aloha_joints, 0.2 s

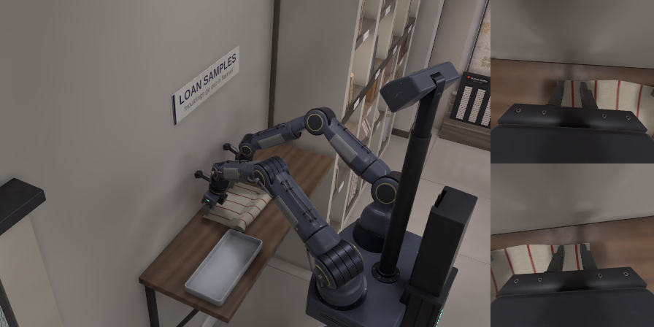R joints 1 65 0 60 -28 40 11, 691 -189 20, 29 2 -96, 8 -100 0, 30. L joints -26 76 -18 53 -13 44 33, 674 3 21, 29 2 -96, 8 -100 0, 30. Torso joints 521. Base. Camera -262 1201 1373, 44 -67 -60, -83 -56 2
[-0.447, 1.328, -0.306, 0.918, -0.223, 0.769, 0.571, 0.28, 0.013, 1.136, 0.008, 1.044, -0.497, 0.706, 0.200, 0.28, 0.521, 0.000, 0.000, 0.000]

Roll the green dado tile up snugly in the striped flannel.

[-0.448, 1.341, -0.315, 0.927, -0.228, 0.733, 0.582, 0.28, 0.017, 1.149, 0.002, 1.051, -0.502, 0.669, 0.205, 0.28, 0.521, 0.000, 0.000, -0.001]
